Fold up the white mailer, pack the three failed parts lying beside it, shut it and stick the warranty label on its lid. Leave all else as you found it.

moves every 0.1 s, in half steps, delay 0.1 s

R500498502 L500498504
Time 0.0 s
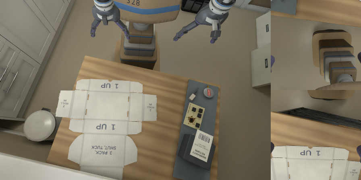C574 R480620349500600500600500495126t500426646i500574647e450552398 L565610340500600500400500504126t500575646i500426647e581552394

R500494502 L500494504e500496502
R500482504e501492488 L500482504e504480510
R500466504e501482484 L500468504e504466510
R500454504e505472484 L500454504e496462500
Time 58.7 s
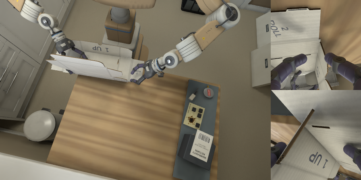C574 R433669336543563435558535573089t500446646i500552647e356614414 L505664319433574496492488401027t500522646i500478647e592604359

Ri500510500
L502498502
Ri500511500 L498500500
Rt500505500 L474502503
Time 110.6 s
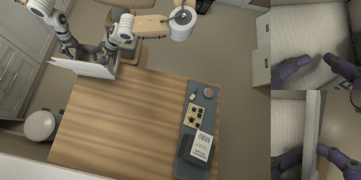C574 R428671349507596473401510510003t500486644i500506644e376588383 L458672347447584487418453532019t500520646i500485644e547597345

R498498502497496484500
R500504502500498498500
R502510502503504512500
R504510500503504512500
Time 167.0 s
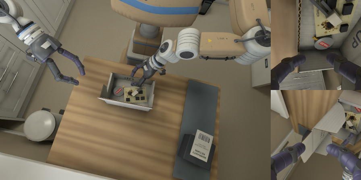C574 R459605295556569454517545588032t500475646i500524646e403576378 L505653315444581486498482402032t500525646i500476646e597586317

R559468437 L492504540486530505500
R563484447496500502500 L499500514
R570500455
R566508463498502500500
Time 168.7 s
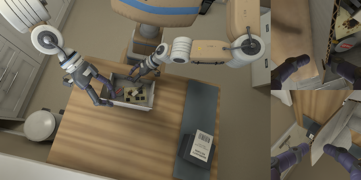C574 R486611279559565451516550585019t500483646i500519646e420578360 L502664322440579490482474405019t500518644i500483645e597596318

Rt500505500i500496500 Li500498501
Ri500496500
Rt500505500i500496500
Rt500505500i500496500
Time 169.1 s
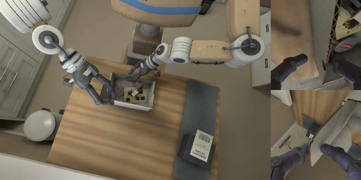C574 R486611279559565451516550585009t500489646i500514646e420578360 L502664322440579490482474405026t500522646i500479647e597596318

Rt500505500i500496500
Rt500507496i500489495
Rt500514492i500477488
Rt500520487i500468480
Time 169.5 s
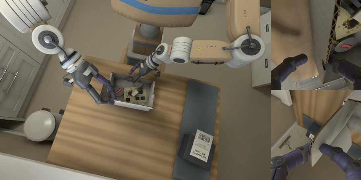C574 R486611279559565451516550585005t500492646i500513647e420578360 L502664322440579490482474405026t500522646i500479647e597596318

Rt500519489i500469482
hold
hold
R505498516482500503500
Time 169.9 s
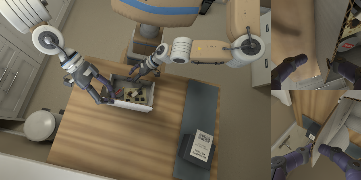C574 R486611279559565452516549586001t500494644i500511646e420578360 L502664322440579490482474405027t500522646i500479647e597596318

R507498530466500506500 Lt500499500
R506500538462502508500
R508500536462500508500
R508504534460500508500 Lt500498500
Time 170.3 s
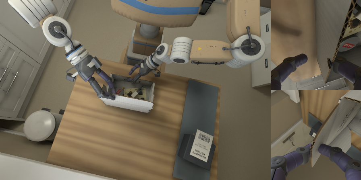C574 R487611283556557440514564575001t500493645i500511646e413584365 L502664322440579490482474405027t500523646i500479647e597596318

R507504530460500506500
R507506528462500506500 Lt500497499
R507508526462500508500
R507510526460500508500
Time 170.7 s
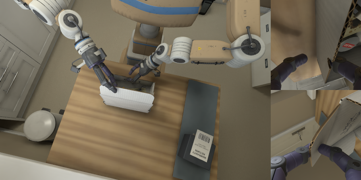C574 R488612289554541427510583555001t500493645i500511646e406593373 L502664322440579490482474405027t500523647i500479647e597596318

R509510526460500508500 Lt500497499
R507516528460500508500
R507522530460500508500
R507532530466500506500
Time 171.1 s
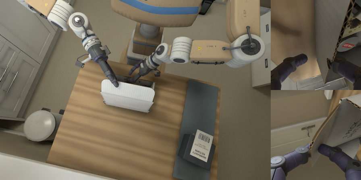C574 R489614295553523418505595530001t500493645i500510645e403605382 L502664322440579490482474405026t500522646i500479647e597596318

R505540526472500505500
R503548516478502505500
R500554504484502503500t500519489i500475485 Lt500497500
R500554494488500503500e516532509
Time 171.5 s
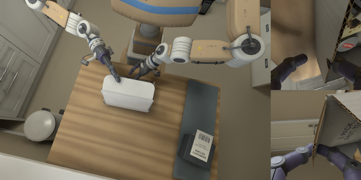C574 R490621300552507415502599510000t500493644i500507645e405619390 L502664322440579490482474405026t500522646i500479647e597596318

R497550488492500502500
R498534490496500502500t500517491i500474484 Lt500497499
hold
Ri500472482
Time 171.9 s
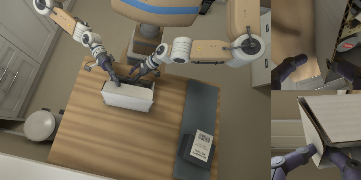C574 R490630298552502415501600503000t500494644i500508646e408624392 L502664322440579490482474405026t500521646i500479647e596596318

Lt500498499
Rt500513494i500478488
R500508502t500504498i500492496
R502504502506500500500t500499500i500501500 Lt500498499
R508474504526500495500t500497500i500503500
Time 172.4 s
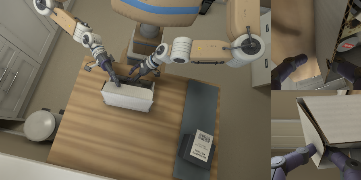C574 R490630298552502415501600502000t500494644i500509646e408624392 L502664322440579490482474405026t500522646i500479647e596596318

R514438507548498490500t500496500i500505500 L502492502
R517426513558496489500t500482501i500518500 L512464499498502500500
R509430514560498491500t500477501i500522500 L528436495496504500500
R502446506558500491500t500479501 L557446487490514498500t500501500e558452495
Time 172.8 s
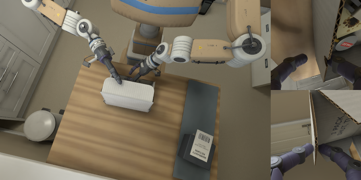C574 R492621299554522419507595530012t500486645i500515646e404610384 L502661321440579490482474405025t500520645i500479647e597594318

R498458496560500491500t500490500i500510500 L583470480484524499500
R497468488562500491500 L595484475480530499500t500502501
R499472484562500491500 L599488473478532499500
R501476480560500491500 L599490473478532497500
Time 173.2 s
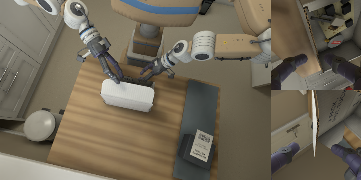C574 R491612299556550434513573567049t500466646i500532646e406587373 L518654317439578490467464413026t500521646i500479647e614586319

R501478474560500489500 L597490473476532497500
R504484466558500489500 L590490466474536497500
R510488459556500489500e591434441 L580490458474538497500
R510490463546500492500e594430453 L548492456478532499500
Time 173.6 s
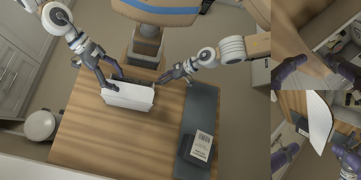C574 R491609293561569462517536592050t500466646i500533647e418575362 L539652311438578491447450432026t500522646i500479647e635585327

R505492470534500494500e596438463 L520494457480528499500
R503496474530502495500e611450467 L504496460482526497500
R501494476526502495500e631464468 L500494456480526497500
R499488484e593484481 L495494438476532499500
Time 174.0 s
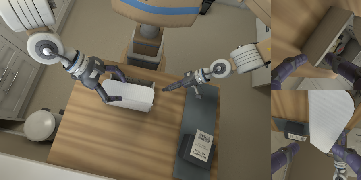C574 R494608287565575484518505598050t500466646i500533647e439562354 L546651301437577494433442454026t500522646i500479647e639583329

L488494418470542497500
L482492409464546498500
R494500506 L480490409464546498500
L484492409464546498500
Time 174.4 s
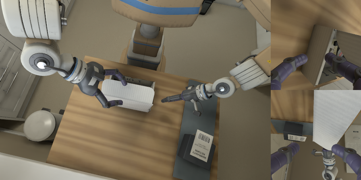C574 R494607284565575488518500598050t500466646i500533647e450559351 L544650284436577496424436488026t500522646i500479647e629581324

L488494414466544498500
L493494448478526497500
L497494482
L500496500496500500500
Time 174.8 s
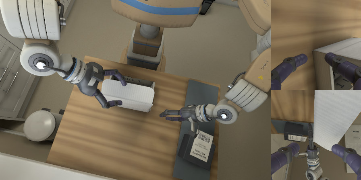C574 R494607284565575488518500598050t500466646i500533647e450559351 L541650267437578499425439524026t500522646i500479647e612579319

hold
hold
hold
hold
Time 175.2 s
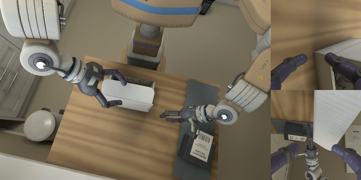C574 R494607284565575487518500598050t500466646i500533647e450559351 L541649266437577498425439526026t500522646i500479647e612579319

R498500510 L498496506
R499500512 L498496508
R498500510
hold
